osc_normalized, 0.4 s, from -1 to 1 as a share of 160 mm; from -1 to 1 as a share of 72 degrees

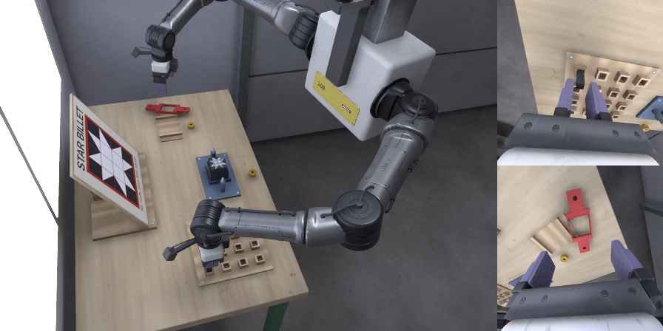R 465 -452 139, 0 0 -100, -60 -80 0, 94. L 631 218 87, 0 0 -100, -25 -97 0, 23. Camera 862 683 1034, -38 -55 -75, -86 51 7

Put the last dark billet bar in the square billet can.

[0.000, 0.000, 0.000, 0.000, 0.000, 0.000, -1.00, 0.004, -0.003, -0.031, 0.000, 0.000, 0.000, 0.51]
